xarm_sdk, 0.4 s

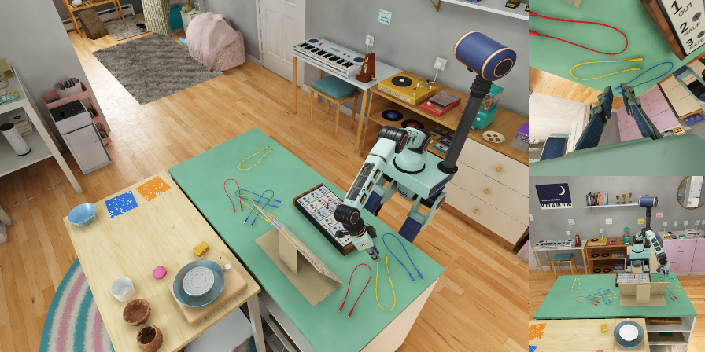R 542 233 162, -39 30 -87, -61 -79 0, 21. Base. Camera 1300 633 1342, -40 -61 -68, -80 59 -6
arm.set_servo_cartesian([542.1, 233.2, 162.3, 179.8, 29.3, -38.0])
arm.set_gripper_position(130)
base.move(0.0, 0.0, 0.0)

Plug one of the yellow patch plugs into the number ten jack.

arm.set_servo_cartesian([522.7, 227.5, 149.8, 179.7, 22.0, -50.8])
arm.set_gripper_position(177)
